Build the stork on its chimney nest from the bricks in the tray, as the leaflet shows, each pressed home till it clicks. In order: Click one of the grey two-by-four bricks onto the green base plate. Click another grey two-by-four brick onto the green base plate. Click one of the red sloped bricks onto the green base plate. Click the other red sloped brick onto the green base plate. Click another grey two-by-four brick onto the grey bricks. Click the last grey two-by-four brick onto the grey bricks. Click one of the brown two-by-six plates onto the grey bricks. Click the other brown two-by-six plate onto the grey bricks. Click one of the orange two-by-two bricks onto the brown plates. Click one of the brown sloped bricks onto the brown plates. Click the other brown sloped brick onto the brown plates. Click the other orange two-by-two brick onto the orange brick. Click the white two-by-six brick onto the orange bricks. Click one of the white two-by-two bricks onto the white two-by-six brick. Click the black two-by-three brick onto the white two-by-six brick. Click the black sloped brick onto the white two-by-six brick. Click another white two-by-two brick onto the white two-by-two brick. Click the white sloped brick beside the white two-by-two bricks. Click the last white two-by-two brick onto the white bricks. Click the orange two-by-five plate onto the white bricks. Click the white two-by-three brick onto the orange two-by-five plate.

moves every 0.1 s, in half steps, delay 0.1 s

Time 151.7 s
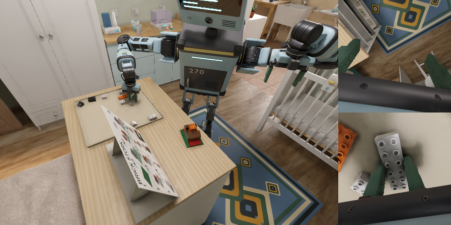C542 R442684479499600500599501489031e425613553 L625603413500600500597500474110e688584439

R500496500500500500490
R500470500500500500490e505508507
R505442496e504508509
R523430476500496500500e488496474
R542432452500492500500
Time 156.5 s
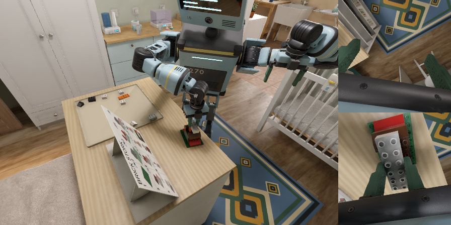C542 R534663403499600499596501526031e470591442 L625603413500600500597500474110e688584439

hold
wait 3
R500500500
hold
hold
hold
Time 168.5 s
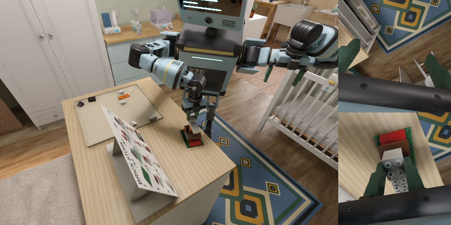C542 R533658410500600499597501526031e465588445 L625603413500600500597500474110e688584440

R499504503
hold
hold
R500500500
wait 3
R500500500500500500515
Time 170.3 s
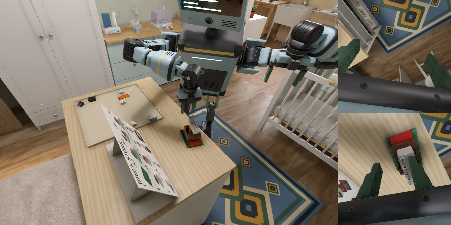C542 R524648414499600499599501515046e456582452 L626603413500600500597500474110e689584440

R400508548502526499500
R402504545503526501500
R402506545501524502500
R400506548501524502500e436512590
R400508548500526500500e443516594
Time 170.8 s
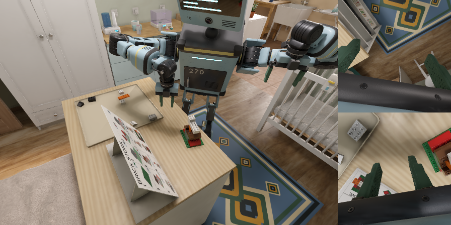C542 R497648426499600499600501491046e435584472 L625603413500600500597500474110e689584440

R402508545500526500500e450522595
R402508547503526501500e455526598
R400510548503526501500e464530599
R400510548501526502500e473532598
R402512547501526502500e478540596
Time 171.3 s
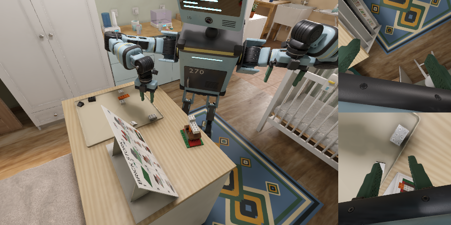C542 R470650438499600499594501467046e421590499 L625603413500600500597500474110e689584440

R402510545500524500500e489536592
R402516547502524499500
R402516547501526502500
R402516547501526502500
R402516545500526500500
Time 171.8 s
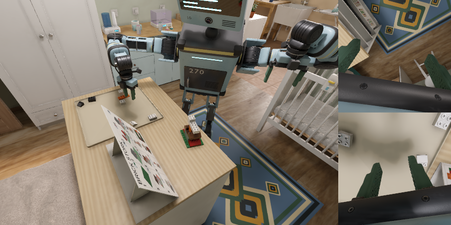C542 R443654451499600500584501445046e418600524 L625603413500600500597500474110e689584440

R402518547501526502500
R404520547503526501500
R402520547501526502500
R402520547500524500500e513520536
R404522547500524500500e511520528
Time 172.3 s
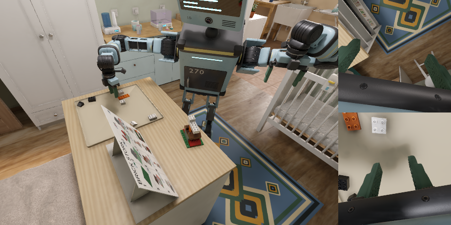C542 R416659462499600500568501427046e420607540 L625603413500600500597500474110e689584440

R404522545501526502500e507514519
R404522545501526502500e505508513
R404522547500526500500
R404520547500526500500
R405520544501524502500
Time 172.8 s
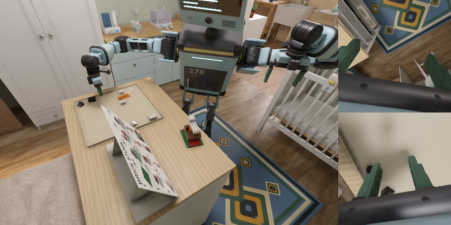C542 R389665475500600501549501413046e422611545 L625603413500600500597500474110e689584440

R416524538501524502500
R440530527501520502500
R463530516501514502500
R483518506
hold
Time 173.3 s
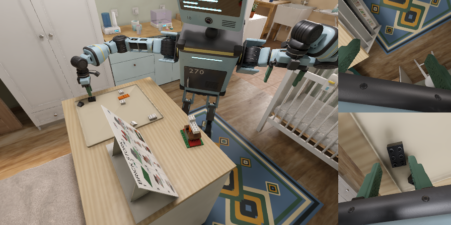C542 R370672483500600502531501405046e420609541 L625603413500600500597500474110e689584440

hold
hold
hold
R501514491
R503528486500498500500
R502538489
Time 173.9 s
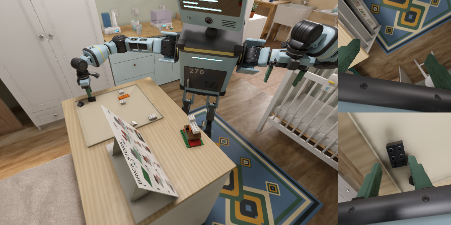C542 R370675482500600502531502405046e420608540 L625603413500600500597500474110e688584440

R500540496
R500532500
R500520500
hold
hold
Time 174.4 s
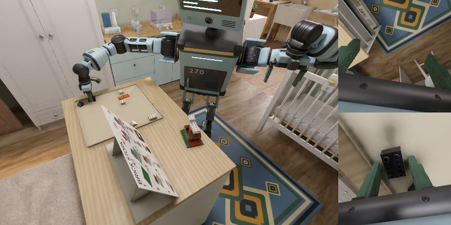C542 R370683482500600502531502405046e419608537 L625603413500600500597500474110e688584440

R500500500
hold
R500500500500500500460
R500500500500500500460
R500500500500500500463
hold
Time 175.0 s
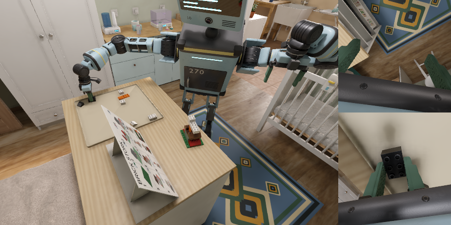C542 R370683482500600502531502405031e419608537 L625603413500600500597500474110e688584440

R500494500
R500470500
R506442498500496500500
R530430484500488500500
R558436472500480500500e508508521
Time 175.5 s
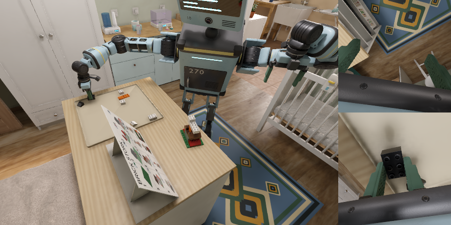C542 R370676481499600501532501405031e420608539 L625603413500600500597500474110e688584439

R580452457500474500500e506512515
R593468452502474499500
R596476449501474497500
R600478448499474498500
R601478449499474498500
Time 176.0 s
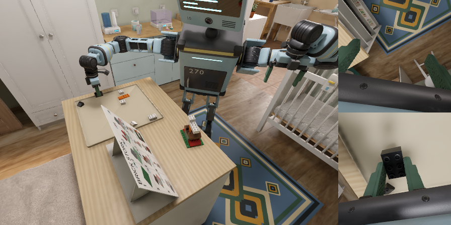C542 R391664471498600501552502415031e421609543 L625603413500600500597500474110e688584439

R600478448501474497500
R598478448501474497500
R600478448500474500500
R600478448500474500500
R600480448499472498500
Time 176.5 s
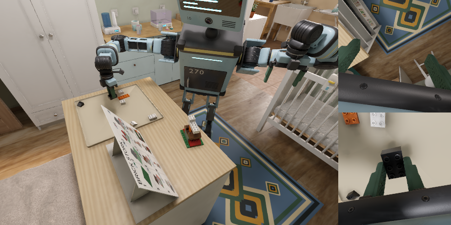C542 R419658458498600501571502430031e419606535 L625603413500600500597500474110e688584439

R598482448499474498500e493466434 Le500502500
R600482448499474498500e496458427
R597480446500474500500
R600484448500474500500
R600486448499474498500
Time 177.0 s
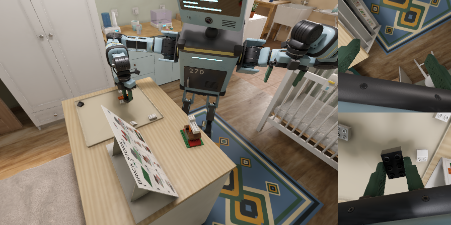C542 R446653444498600501586502450031e418596516 L625603413500600500597500474110e688584439

R601486449499474498500e521462407
R600486448499474498500e528460404
R600488448500474500500
R600490448500474500500
R600490448499474498500
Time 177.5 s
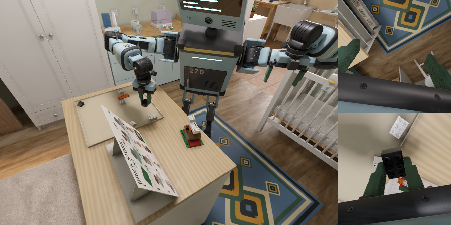C542 R473649431498600501596502472031e424587490 L625603413500600500597500474110e688584439

R601492449499474498500e557478408
R601492449498474501500e565478412
R600492448498474501500e569484416
R600494448499474498500e573492421
R600492448499474498500e579496426
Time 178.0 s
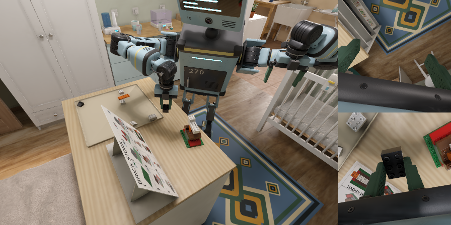C542 R501647418497600500600503497031e441582465 L625604413500600500597500474110e688584439

R599496450500476500500e582498433
R599496450500474500500e586502438
R595494452497476499500e585504447
R575506461497482499500e569508461
R550518473500488500500
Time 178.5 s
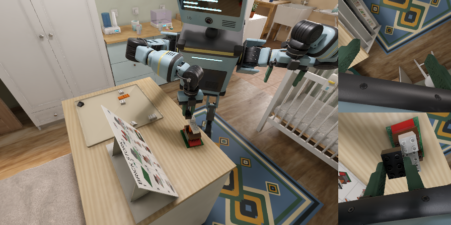C542 R528645404498600500598502520031e465581447 L625603413500600500597500474110e688584439

R525518486
R507512495
hold
R498504501
hold
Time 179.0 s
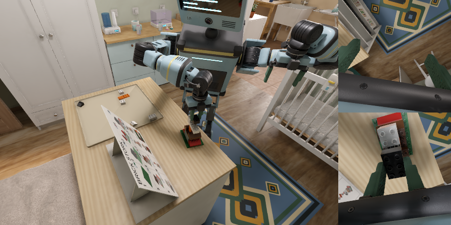C542 R535649401498600500597502526031e472584443 L625603413500600500597500474110e688584439

hold
hold
R499504498
R500510496
R500524496
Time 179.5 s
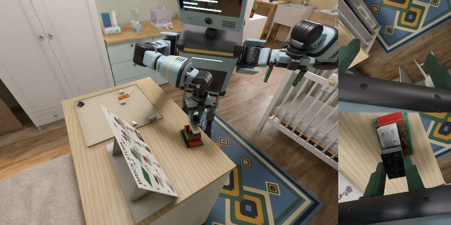C542 R535650401498600500597502525031e472584443 L625603413500600500597500474110e688584439

R499532498
R500524500
R499514503
R499510503
R500510500
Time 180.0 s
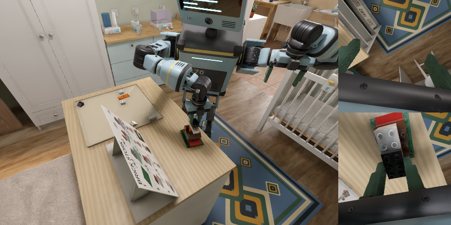C542 R535656400498600500597502526031e472588442 L625603413500600500597500474110e688584439

R500512500
R500518500
R500524500
R500528500
hold
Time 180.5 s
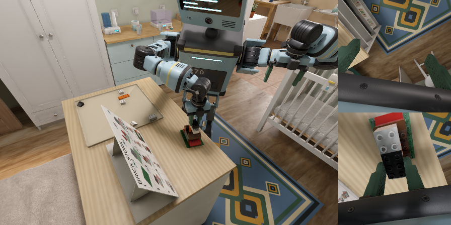C542 R535657400498600499597502526031e472589442 L625603413500600500597500474110e688584439

hold
R500514500
R500506500
R500504500
hold
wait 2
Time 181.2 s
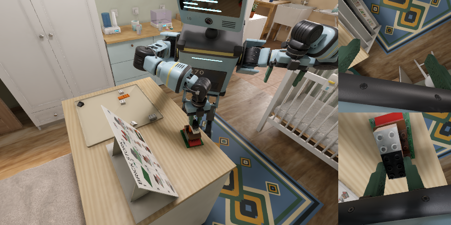C542 R535657400498600500597502526031e472589442 L625603413500600500597500474110e688584439

R500500500
hold
hold
hold
R500500500500500500515
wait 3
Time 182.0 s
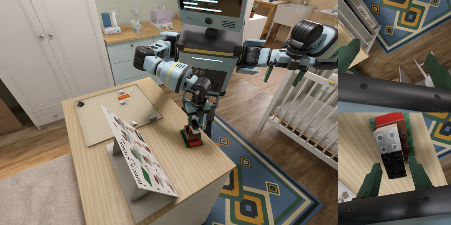C542 R535657400498600500597502526046e472589442 L625603413500600500597500474110e688584439

R500498500
R500478500
R497452503500502500500
R469450514499506498500
R431464528500508500500
R407484537500510500500e418482548
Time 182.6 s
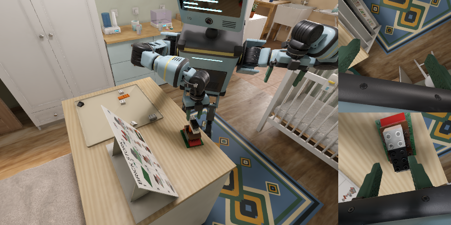C542 R530649402498600500597502523046e468585444 L626603413500600500597500474110e688584439

R400498542500510500500e415490558
R398506542502512499500e414502562
R398506540502512499500e419508564
R398508540501510502500e426508570
R397508543501510502500e430510575
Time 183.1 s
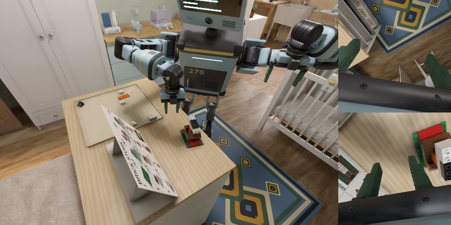C542 R503648413499600500599501513046e446584459 L625603413500600500597500474110e688584439

R398506542500512500500e434514580
R400506542500512500500e443514581
R398508542503510501500e450516583
R398508542503510501500e454520583
R398508540500510500500e461522585
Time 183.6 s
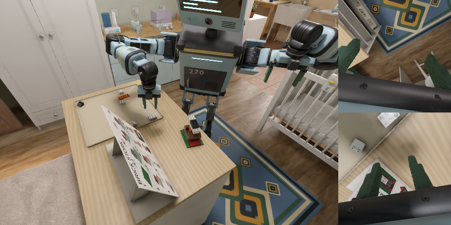C542 R475650424499600500600501503046e428588481 L625603413500600500597500474110e688585439

R398510540500512500500e466526585
R398512542501512502500e474526580
R398512542501512502500e480522578
R400514542500510500500
R400514542500510500500
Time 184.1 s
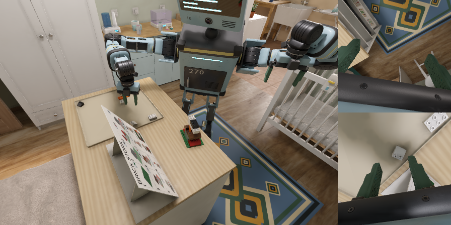C542 R447653434499600500600501492046e419594504 L625603413500600500597500474110e688584439

R398516542502512499500
R400516542503512501500
R400518542501510502500
R400518542500510500500
R400518542500512500500
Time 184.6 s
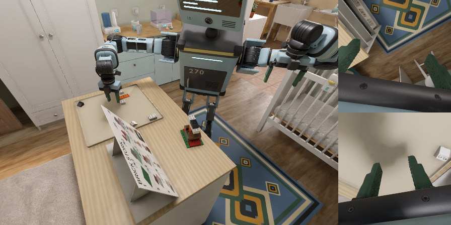C542 R420657445499600501598501482046e417601521 L625603413500600500597500474110e688584439

R400520542501512502500
R401520539501510502500
R400520540500510500500
R400522542498512501500
R402522541499512503500
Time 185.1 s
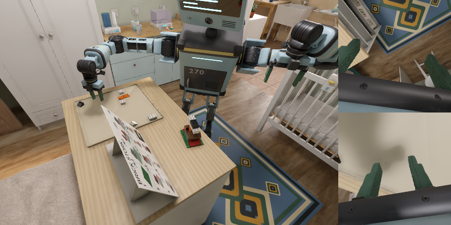C542 R392663455500600501596500472046e418604528 L625603413500600500597500474110e688584439

R402522541501510502500
R401520539501510502500
R401520537501512502500e496494465
R403522538501512502500e496492450
R423524529499508503500e498498449
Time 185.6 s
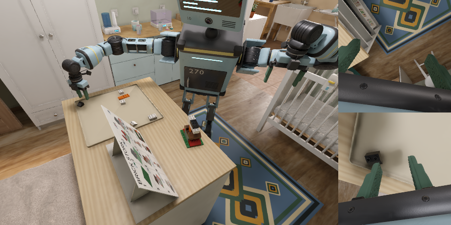C542 R365669466500600502592501462046e417604523 L625603413500600500597500474110e688584439

R447532518499506503500
R473524508499504503500
R490510502
hold
hold
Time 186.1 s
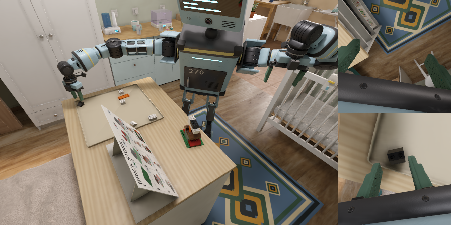C542 R355674470499600501591501458046e417605514 L625603413500600500597500474110e688584439

hold
hold
R503514497
R505528496
R503538497
R499540498
